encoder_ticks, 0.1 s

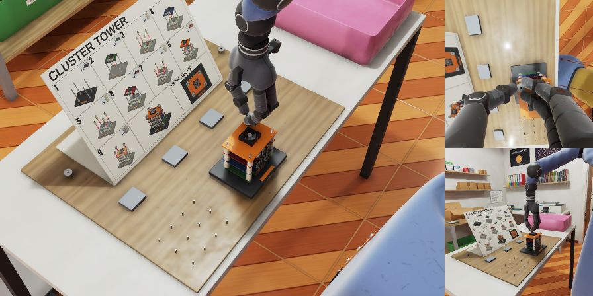R joints 127 28 -117 127 -64 20 -4, 593 -75 141, 1 1 -100, -99 -16 -1, 5, tips 0 -15 177, 15 13 179, -15 13 179. Torso joints 555. Camera -79 463 1088, 51 -35 -78, -57 -82 0
3493,2366,717,3488,1321,2280,2006,5,0,-15,177,15,13,179,-15,13,179,555

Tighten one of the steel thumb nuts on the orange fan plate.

3485,2370,726,3489,1309,2276,2284,3,0,-15,177,15,14,178,-15,10,178,555
